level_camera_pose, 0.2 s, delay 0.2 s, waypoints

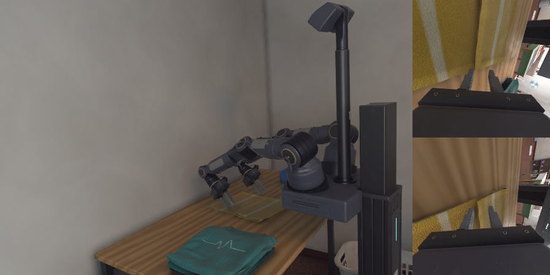R 271 595 1771, 50 69 -52, 48 -72 -50, 33. L 77 594 1585, 50 69 -52, 48 -72 -50, 34. Base. Camera 1404, -1 15 99, 100 8 0
R568649693550569448548428450033 L519648646550569448548428450034 B500500500

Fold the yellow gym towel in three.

R566648695549572450550430448033 L518648648549571450549430449034
